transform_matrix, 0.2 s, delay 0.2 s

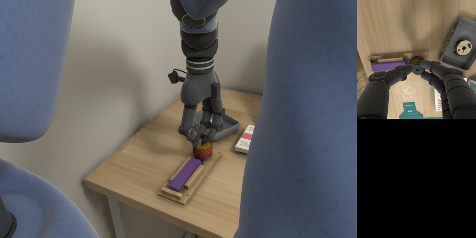R 559 201 74, -1 1 -100, 100 5 -1, 18, tips 0 -20 176, 15 19 177, -15 21 177. Camera 33 -228 553, 61 58 -53, 66 -75 -6
matrix: -0.046 0.999 -0.006 0.559 0.999 0.046 0.005 0.201 0.005 -0.005 -1.000 0.074; gripper: 0.018; thumb: 0.000 -0.020 0.176; index: 0.015 0.019 0.177; middle: -0.015 0.021 0.177

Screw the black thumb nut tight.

matrix: 0.646 0.764 -0.008 0.560 0.764 -0.646 0.003 0.203 -0.002 -0.008 -1.000 0.074; gripper: 0.003; thumb: 0.000 -0.010 0.173; index: 0.015 0.012 0.176; middle: -0.015 0.013 0.176
